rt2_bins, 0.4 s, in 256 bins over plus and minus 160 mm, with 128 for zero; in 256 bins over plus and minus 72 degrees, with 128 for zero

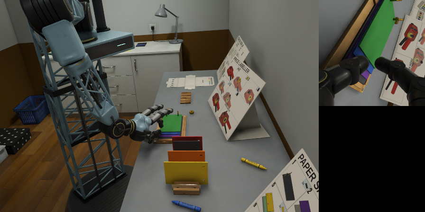R 468 76 61, -4 87 -49, 4 49 87, 8, tips 0 -17 175, 30 97 175, 0 14 177, -30 97 175. Camera 1269 -627 704, -67 60 -44, 70 71 -9

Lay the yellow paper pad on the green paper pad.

0 134 103 163 134 154 98 235 128 127 129 128 147 116 128 129 129 128 145 118
